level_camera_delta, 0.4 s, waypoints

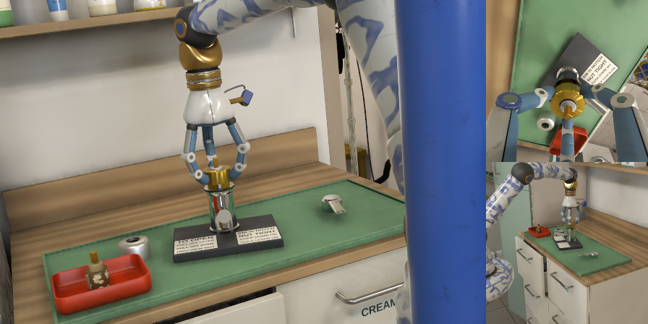R -78 266 981, 0 100 0, 21 0 -98, 41, tips 0 -28 146, 26 15 146, -24 15 146. Base. Camera 1278, -3 25 97, 99 12 0

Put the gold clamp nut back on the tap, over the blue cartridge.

R499501499500601500485t500521491i470486484m529485484 B500500500
